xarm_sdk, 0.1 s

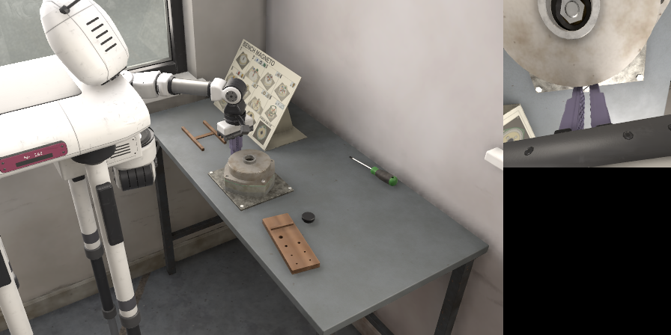R 621 107 72, 0 0 -100, -100 -8 0, 9. Base. Camera -118 -1211 1065, 42 70 -57, 85 -52 0
arm.set_servo_cartesian([620.8, 106.9, 71.8, -179.8, 0.2, -85.4])
arm.set_gripper_position(72)
base.move(0.0, 0.0, 0.0)

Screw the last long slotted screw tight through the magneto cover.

arm.set_servo_cartesian([624.7, 105.7, 71.8, -179.8, 0.2, -116.9])
arm.set_gripper_position(1)
